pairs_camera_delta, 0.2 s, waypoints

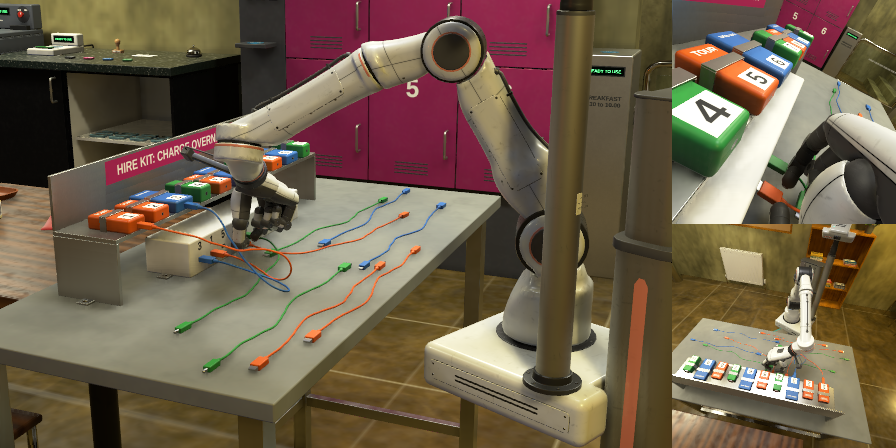R -172 42 1869, -15 90 40, 42 -31 85, 10, tips 25 45 155, 25 88 157, 9 64 89, -14 61 80, -31 60 72. Base. Camera 1401, 0 -96 -28

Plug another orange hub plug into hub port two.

position x=+10 y=+3 z=-2 rotation rx=+1.7 ry=-1.0 rz=-1.6 grip=-1 thumb thumb_x=+0 thumb_y=+0 thumb_z=+0 index index_x=+0 index_y=+0 index_z=+0 middle middle_x=+0 middle_y=-1 middle_z=+6 ring ring_x=+0 ring_y=-3 ring_z=+3 little little_x=+1 little_y=-2 little_z=+4 | base forward=+0 left=+0 turn_left=+0.0
